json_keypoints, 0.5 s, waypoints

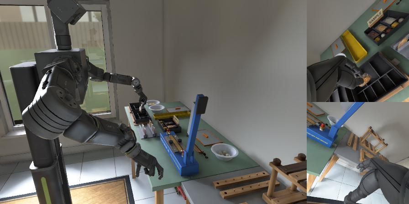R 345 -358 143, 0 0 -100, 94 -34 0, 74, tips 13 -4 105, 20 83 106, 6 83 105, -9 34 55, -18 33 50. L 481 502 125, -30 -1 -95, -95 -5 30, 0, tips 12 -32 104, 19 -44 105, 5 -45 105, -8 -34 54, -18 -33 49. Base. Camera 218 -972 652, 23 92 -32, 97 -25 -2
{"right": {"points": [344.8, -357.7, 262.5, 300.1, -341.7, 142.6, 389.0, -373.8, 142.4], "thumb": [13.0, -4.0, 104.7], "index": [20.5, 83.2, 105.6], "middle": [5.6, 83.1, 105.2], "ring": [-8.7, 33.9, 55.2], "little": [-18.3, 32.9, 49.8]}, "left": {"points": [517.1, 503.4, 239.1, 471.3, 501.3, 127.8, 490.3, 502.2, 121.7], "thumb": [12.2, -32.2, 104.4], "index": [19.4, -44.1, 105.2], "middle": [5.4, -45.0, 104.7], "ring": [-8.2, -33.5, 54.4], "little": [-18.0, -33.1, 49.0]}, "base": [0.0, 0.0, 0.000]}

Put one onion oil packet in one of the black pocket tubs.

{"right": {"points": [344.4, -358.1, 262.4, 299.8, -342.1, 142.5, 388.6, -374.2, 142.4], "thumb": [13.1, -3.9, 104.8], "index": [20.4, 83.1, 105.6], "middle": [5.5, 83.2, 105.2], "ring": [-8.8, 34.0, 54.4], "little": [-18.1, 33.0, 49.8]}, "left": {"points": [516.9, 502.3, 223.5, 470.9, 501.0, 112.2, 489.9, 501.9, 106.1], "thumb": [13.2, -33.4, 103.9], "index": [19.0, -43.6, 104.5], "middle": [5.4, -45.1, 104.3], "little": [-17.7, -33.1, 48.7]}, "base": [0.1, 0.1, 0.000]}
